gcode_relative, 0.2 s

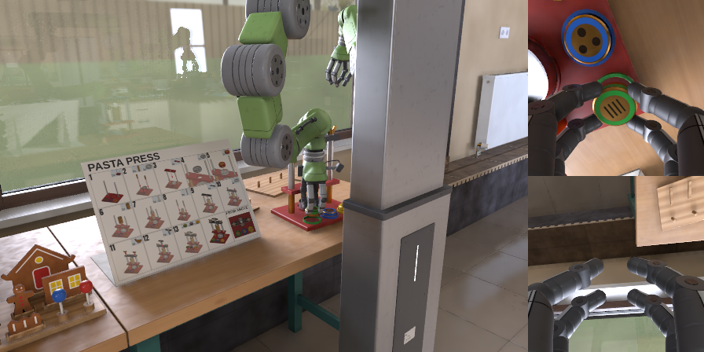R 535 -513 384, 24 -3 -97, 9 100 0, 22, tips 18 -19 146, 18 19 147, -18 19 147, -18 -19 147. L 184 -20 57, 0 1 -100, -86 50 0, 22, tips 19 18 146, 18 -21 146, -18 -21 146, -18 19 146. Base. Camera -649 826 509, 75 -60 -28, -63 -78 -2

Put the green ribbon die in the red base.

T1 G91 G1 X0.0 Y0.0 Z0.0 A0.0 B0.0 C0.0 S22.6
T2 G91 G1 X-0.4 Y0.9 Z-5.4 A-0.4 B0.3 C0.0 S7.3
